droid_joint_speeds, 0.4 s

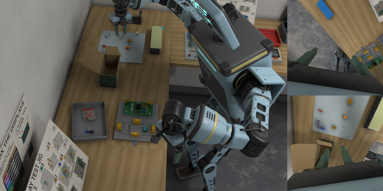R joints 106 88 -74 105 -87 101 106, 386 -523 219, 0 0 -100, -100 -2 0, 36. L joints 128 55 -88 89 100 -105 45, 512 361 306, 0 0 -100, 17 -98 0, 110. Torso joints 448. Base. Camera 958 1077 1430, -30 -64 -71, -93 38 5

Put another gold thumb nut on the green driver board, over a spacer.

[-0.32, 0.09, -0.17, -0.31, -0.10, -0.48, 0.16, 0.67, 0.00, 0.00, 0.00, 0.00, 0.00, 0.00, 0.00, 0.00, 0.000, 0.000, 0.000, 0.000]
